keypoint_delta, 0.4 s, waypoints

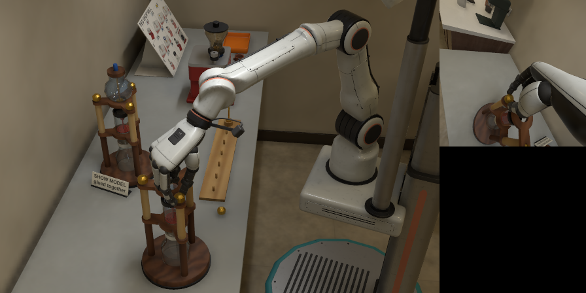R -111 915 1045, -1 100 0, -83 -1 -55, 6, tips 12 47 176, 31 86 179, 9 63 99, -14 59 88, -31 58 79. Base. Camera 1244, 0 59 81, 100 1 0

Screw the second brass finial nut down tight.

R500500500495500498505500504t509497500i490501500m500500500r500500500l500500500
